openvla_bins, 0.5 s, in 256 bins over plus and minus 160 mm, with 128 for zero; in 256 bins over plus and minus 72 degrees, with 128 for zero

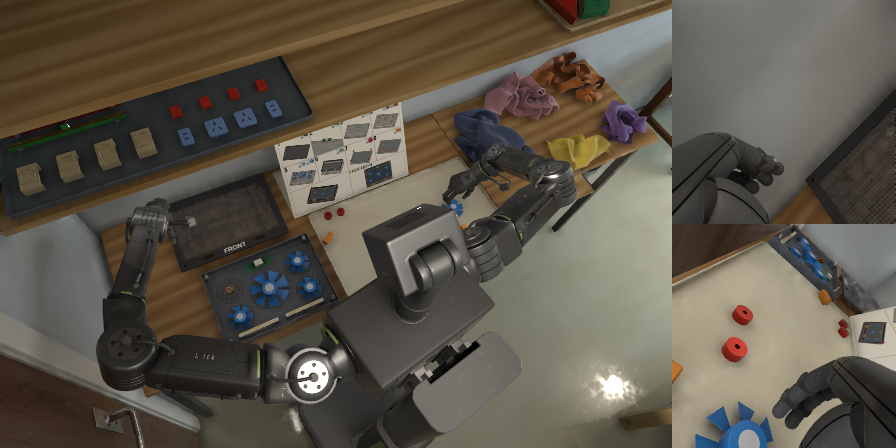R 387 -81 1546, -6 47 88, -95 23 -19, 44, tips 12 11 104, 19 67 106, 6 67 106, -8 34 55, -18 33 50. L -417 -1 1203, -4 47 88, 34 84 -43, 81, tips 13 10 103, 18 -89 104, 3 -90 105, -11 -90 102, -24 -88 86. Base. Camera 1362, 4 -47 -88

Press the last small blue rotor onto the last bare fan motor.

125 143 143 127 131 137 137 128 128 128 128 128 128 128 128 128 128 128 128 128 128 128 128 128 128 128 128 128 255 128 128 128 128 128 128 128 128 128 128 128 128 128 128 128 128 128 128
